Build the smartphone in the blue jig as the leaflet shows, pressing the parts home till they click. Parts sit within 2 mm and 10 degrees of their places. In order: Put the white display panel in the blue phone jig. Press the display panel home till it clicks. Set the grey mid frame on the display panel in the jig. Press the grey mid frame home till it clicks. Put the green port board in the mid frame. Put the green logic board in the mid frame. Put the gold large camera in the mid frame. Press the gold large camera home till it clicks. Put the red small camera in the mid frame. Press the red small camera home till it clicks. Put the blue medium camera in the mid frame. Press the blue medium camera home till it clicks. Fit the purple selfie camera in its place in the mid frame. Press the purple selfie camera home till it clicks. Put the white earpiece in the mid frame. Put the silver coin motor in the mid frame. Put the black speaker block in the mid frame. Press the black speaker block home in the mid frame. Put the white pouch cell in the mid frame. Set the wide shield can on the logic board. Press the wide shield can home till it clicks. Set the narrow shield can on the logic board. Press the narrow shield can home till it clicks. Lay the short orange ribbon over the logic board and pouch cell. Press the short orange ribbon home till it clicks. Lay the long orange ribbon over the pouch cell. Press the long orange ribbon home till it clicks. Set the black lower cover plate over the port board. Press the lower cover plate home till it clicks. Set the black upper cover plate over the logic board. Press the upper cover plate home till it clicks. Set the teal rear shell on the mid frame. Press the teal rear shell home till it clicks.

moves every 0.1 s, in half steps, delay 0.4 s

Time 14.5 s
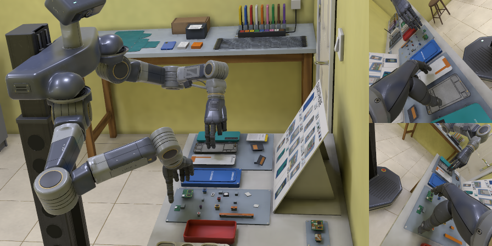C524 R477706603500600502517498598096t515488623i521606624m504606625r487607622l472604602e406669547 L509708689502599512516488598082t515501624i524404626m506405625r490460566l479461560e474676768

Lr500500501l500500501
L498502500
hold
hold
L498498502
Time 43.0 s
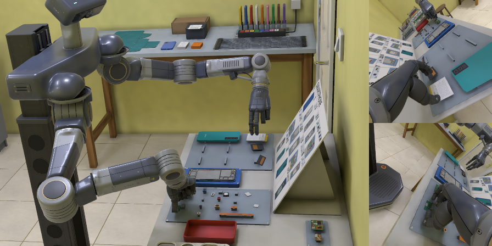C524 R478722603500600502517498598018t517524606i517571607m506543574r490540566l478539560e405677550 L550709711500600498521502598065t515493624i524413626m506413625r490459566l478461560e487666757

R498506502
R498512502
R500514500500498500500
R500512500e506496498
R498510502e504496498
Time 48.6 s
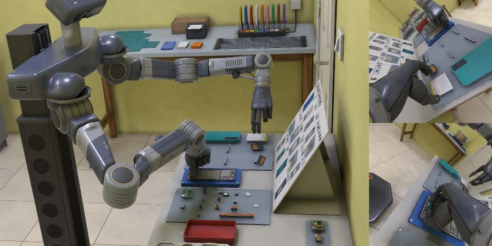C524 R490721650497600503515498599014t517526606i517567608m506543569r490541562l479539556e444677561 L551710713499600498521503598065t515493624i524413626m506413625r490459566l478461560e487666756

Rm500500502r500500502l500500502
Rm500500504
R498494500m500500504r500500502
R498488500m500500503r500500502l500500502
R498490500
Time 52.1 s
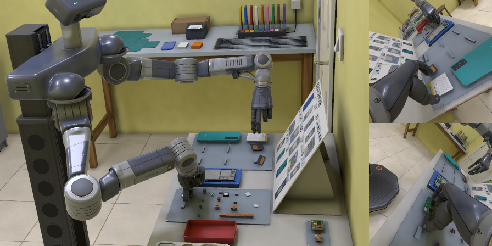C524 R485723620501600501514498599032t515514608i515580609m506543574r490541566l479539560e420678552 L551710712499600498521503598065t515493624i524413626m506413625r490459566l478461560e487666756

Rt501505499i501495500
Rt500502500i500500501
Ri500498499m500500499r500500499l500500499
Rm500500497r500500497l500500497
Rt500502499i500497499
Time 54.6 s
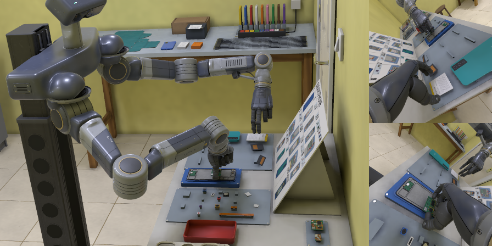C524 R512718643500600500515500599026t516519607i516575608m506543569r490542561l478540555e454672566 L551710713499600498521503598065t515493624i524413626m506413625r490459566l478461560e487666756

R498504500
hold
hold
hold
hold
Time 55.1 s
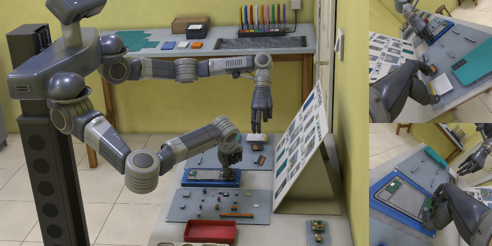C524 R517720647501600500515499599026t516519607i516575608m506543569r490542561l478540555e457673571 L551710713499600498521503598065t515493624i524413626m506413625r490459566l478461560e487666756

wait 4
R498500498502500502500
R498502496504500506500e504500504
R498502498504500504500e504498502
R498502500
R498502500
Rt500501500m500500499
Ri500499500m500500499
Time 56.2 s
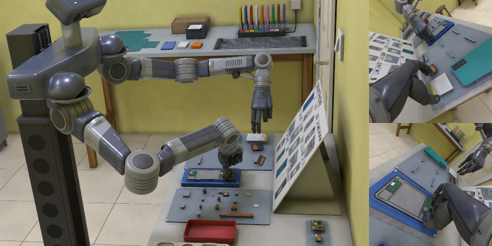C524 R517721646498600502515498599026t516519607i516575608m506543569r490542561l478540555e457673571 L551710713499600498521503598065t515493624i524413626m506413625r490459566l478461560e487666756

R498500500t500499500i500501500m500500501
Rt499498500i500503500m500500501
Rt499497501
hold
Rt500498501
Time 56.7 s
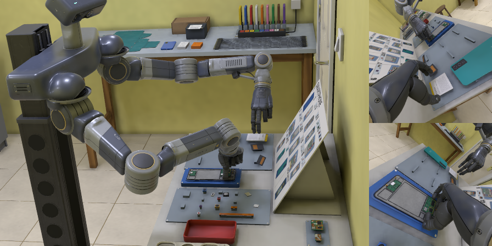C524 R517721647498600503515498599026t516519607i516575608m506543568r490542561l478540555e457673571 L551710713499600498521503598065t515493624i524413626m506413625r490459566l478461560e487666756

Rt500498501
R498500498
R498494498t500497501
R498486498
Rt500499500m500500501r500500501l500500501
R498494500m500500503r500500502l500500502
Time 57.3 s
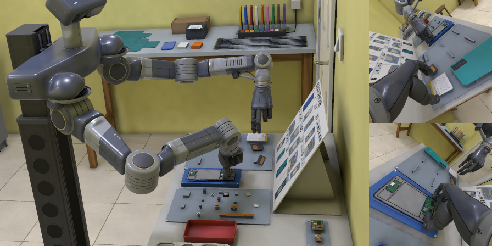C524 R517721647498600502515498599029t516517607i516578608m506543569r490542561l478540555e457673571 L551710713499600497521503598065t515493624i524413626m506413625r490459566l478461560e487666756

Rt500501499m500500504
Rr500500502l500500502
Rm500500502
Rr500500502
R496498498t500503500i500496500r500499502l501499502
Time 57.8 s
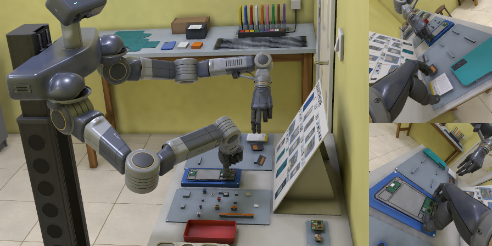C524 R517719646498600503515498599031t516515608i516578608m506543572r490541563l478540557e458672570 L551710713499600498521503598065t515493624i524413626m506413625r490459566l478461560e487666756

R494496486t501512499i501488500
R493494470i501488500
R488490444t502510500i501493500
R481488417500502500500t501505500i501495500e457496461
R477492399e447496456
R478496393500500498500t499495499i500495498l500500499e445500460
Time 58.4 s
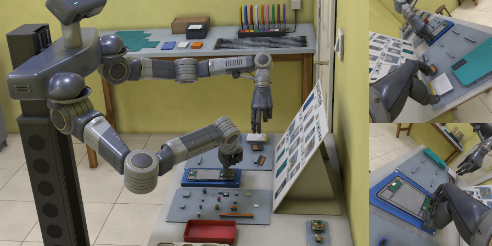C524 R516719643498600502515498599016t516525606i517568608m506543574r490540566l479539560e456672569 L551710713499600497521503598065t515493624i524413626m506413625r490459566l478461560e487666756

R478500393500500498500t500507496i502487494m500500498r500500498l500500498e445506466
R478504395t500501500i500498500m500500501r499500500l500500499e449502470
R479508405498502500500t501509497i501494498m500500499r500500498l500500499e459500479
R483510421t500498502i498507503m500500501r500500501l500500501e469500485
R488508452i499506502
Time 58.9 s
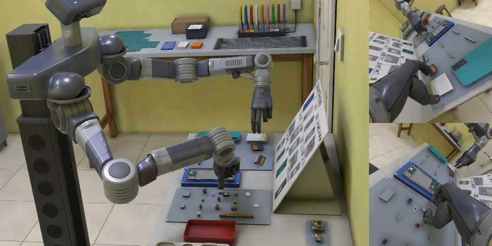C524 R511717617500600503516497599008t517528605i518559606m506543573r490540566l479539559e441673557 L551710712499600498521503598065t515493624i524413626m506413625r490459566l478461560e487666756

R495504476
R498502492
hold
R498500500
hold
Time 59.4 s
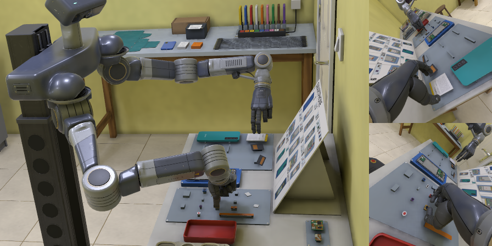C524 R508719599500600502517498599007t517531606i518563608m506543574r490540566l479539559e433673553 L551710712499600498521503598065t515493624i524413626m506413625r490459566l478461560e487666756

hold
hold
R498506502
R498512502500500498500
R498514502
R498510500
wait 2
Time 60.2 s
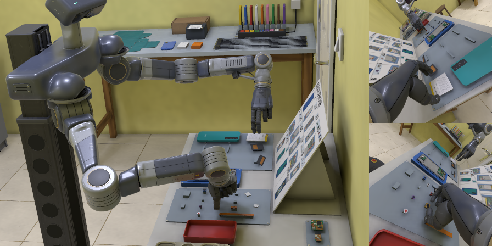C524 R508721599500600502517498599008t517530607i518563608m506543574r490540566l479539559e433674554 L551710712499600498521503598065t515493624i524413626m506413625r490459566l478461560e487666756

Rt500504500i500496500
Rt500505500i500495500
Ri500495500
Ri500495500
Rt500498499i500499499
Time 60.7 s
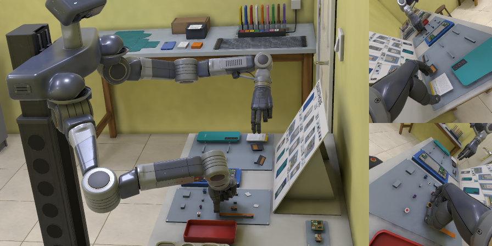C524 R508723599501600502517498599007t517531607i518563608m506543574r490540566l479539559e432675554 L551710712499600498521503598065t515493624i524413626m506413625r490459566l478461560e487666756

Rt501500498i501498498m500500499r500500498l500500499
Rm500500497r500500497l500500497
Rt500502499i500497499
Rm500500497r500500497l501500497
Rr500501498l501501498
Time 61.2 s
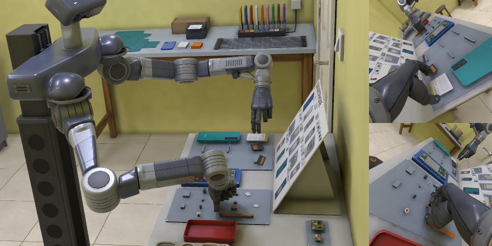C524 R508722599501600502517498599003t517533606i518558608m506543573r490540566l479539559e432675554 L551710712499600498521503598065t515493624i524413626m506413625r490459566l478461560e487666756

Rm500501498
Rr500501499
R498494502
R498488502
R500480508
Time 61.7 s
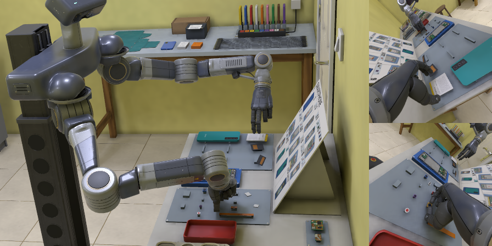C524 R508722599501600502517498599002t518533606i518558608m506543569r490541561l479540555e432675554 L551710712499600498521503598065t515493624i524413626m506413625r490459566l478461560e487666756

R503474518
R513476540500500502500e528484507
R522482563e543486516
R527490585e553490524
R531496597500500502500
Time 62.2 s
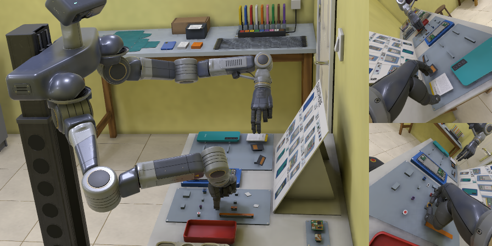C524 R508719601501600502517498599003t518533606i518558608m506544569r490541561l479540555e433674554 L551710712499600498521503598065t515493624i524413626m506413625r490459566l478461560e487666756

R533502599
R531508597
R523510581500502500500e553498542
R518510561e539496533
R511508534502500500500e523500523
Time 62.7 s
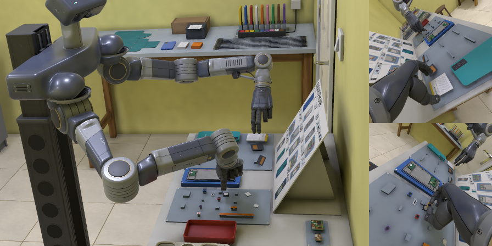C524 R516717623498600502516499599003t518533606i518558608m506544569r490541561l479540555e448671561 L551710713499600498521503598065t515493624i524413626m506413625r490459566l478461560e487666756

R504506514
R498504504
hold
hold
hold
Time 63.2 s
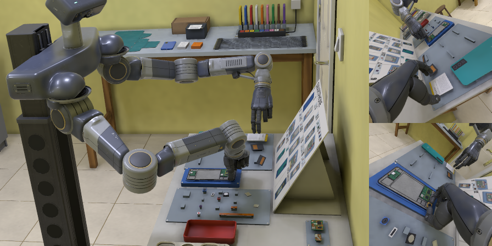C524 R521719638497600502517498599003t518533606i518558608m506544569r490541561l479540555e457671569 L551710713499600498521503598065t515493624i524413626m506413625r490459566l478461560e487666756

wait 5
R500500498498500506500
R500500498498502510500
R500502500
R498504500500500502500
hold
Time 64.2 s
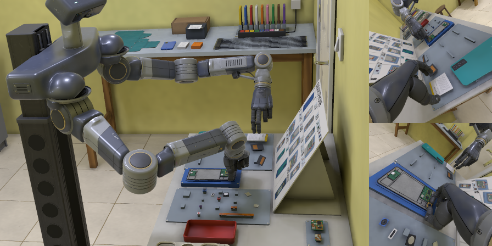C524 R521720638496600502517499599003t518533606i518558608m506544569r490541561l479540555e457671569 L551710713499600498521503598065t515493624i524413626m506413625r490459566l478461560e487666756

Rt500501500
R498500500i500499500
Rt500499500i500501500
Rt500498500i500503500
Rt500497500i500503500
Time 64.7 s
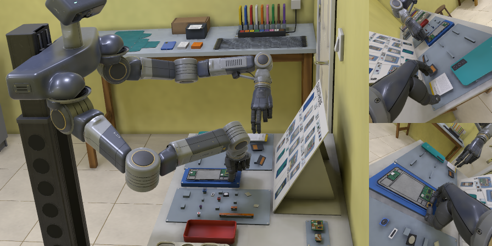C524 R521721638493600501517500598003t518533606i518558608m506544569r490541561l479540555e458671570 L551710713499600498521503598065t515493624i524413626m506413625r490459566l478461560e487666756

Rt500499500i499504500m500500502r500500502l500500502
Rm500500503
R498494500
R498488500t500504500i500496500m500500504r500499504l500499503
Rt500505500
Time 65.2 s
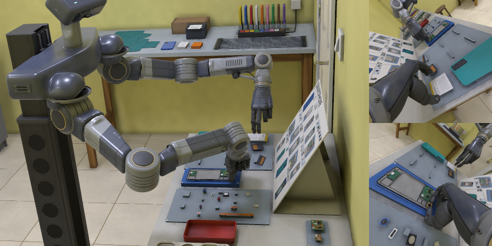C524 R521721638493600501517500598007t517531606i518561608m506544569r491541561l479540555e458671570 L551710713499600498521503598065t515493624i524413626m506413625r490459566l478461560e487666756

Ri501495500
Ri501495500m500500501
Rt500501500i501495500
Rt500501500i500495500
Rt500502500i500495500
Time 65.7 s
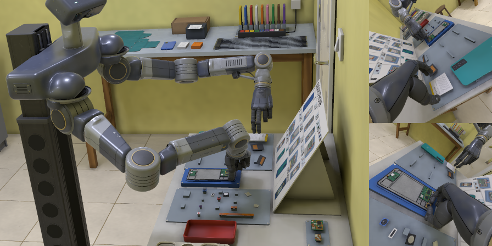C524 R521719638493600501517500598001t518536606i518559608m506544574r491540566l479539559e458671570 L551710713499600498521503598065t515493624i524413626m506413625r490459566l478461560e487666756

Rt500503500
Rt500504500
R498502500500500496500t500504500
R498508500500500492500t500500499i500499499
R496510498500500490500t501502498i501497498m500500498r499500498l500500499
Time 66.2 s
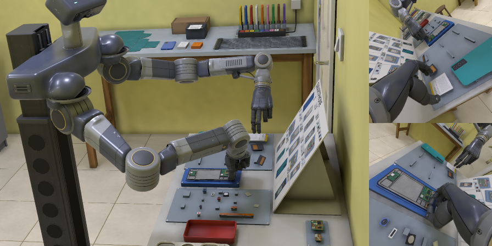C524 R521719638493600501517500598000t518538607i519552608m506544574r491540566l479539559e458671570 L551710713499600498521503598065t515493624i524413626m506413625r490459566l478461560e487666756

R496512498500500490500m500500497r499500497l500500497
R498510498500500494500t500502499m500500497r500500497
Rm500500497r500500497l501500497
Rm500500497l501501498
Rr500501498
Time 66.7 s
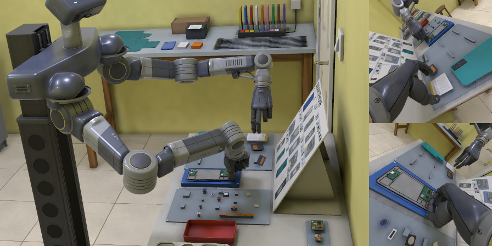C524 R521720638499600502518498598000t518540606i520551607m507544573r490540565l479539558e456672569 L551710713499600497521503598065t515493624i524413626m506413625r490459566l478461560e487666756

Rt500505498i500495498
R496504496t502515492i503487492
R496498494t503519488i504483488m500500499
R494490486t502513492i502489492m500500501r500500501l500500501
R489480476t501501498i500501498m500499503r500500502l500500502
R480478455t500493500i499510500m500500505r500501503e475490473
R470486437t500492501i498511501m500500505r500500502l500500502e461494465
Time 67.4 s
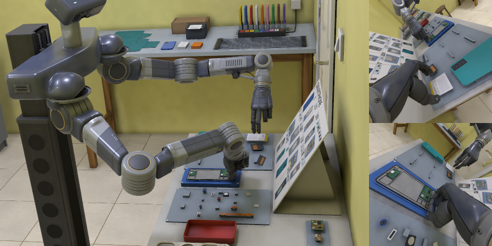C524 R521720638500600502517498598000t517541606i519550607m507544568r490541561l479540555e455673568 L551710713499600498521503598065t515493624i524413626m506413625r490459566l478461560e487666756

R467496423m500500502r500500502e451502462
R465504419m500500501l500500501e447508466
R469508427r500499501l500499501e453508474
R474508439r500499501e463504481
R481508461
